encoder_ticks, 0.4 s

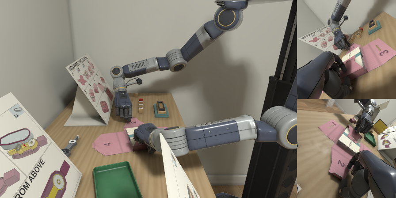R joints 50 50 -62 39 87 -87 -109, 491 -317 3, 0 11 -99, 5 99 11, 17, tips 18 24 108, 17 68 108, 6 44 74, -10 41 66, -21 39 59. L joints -10 25 -6 55 69 -67 -91, 482 -80 17, 4 -45 -89, -9 89 -46, 5, tips 17 -32 105, 18 -61 105, 7 -44 66, -10 -40 60, -22 -40 54. Torso joints 643. Base. Camera 702 508 430, -33 -88 -35, -94 35 2
2613,2620,1345,2493,3036,1062,809,17,18,24,108,17,68,108,6,44,74,-10,41,66,-21,39,59,1936,2333,1982,2672,2829,1281,1015,5,17,-32,105,18,-61,105,7,-44,66,-10,-40,60,-22,-40,54,643,0,0,2048

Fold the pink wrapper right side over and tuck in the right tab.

2635,2618,1347,2567,3029,1042,866,2,17,28,107,17,68,108,6,44,74,-10,41,66,-21,39,59,1933,2334,1981,2664,2827,1286,1011,5,18,-33,104,17,-62,107,7,-44,67,-10,-40,60,-22,-40,54,643,0,0,2048
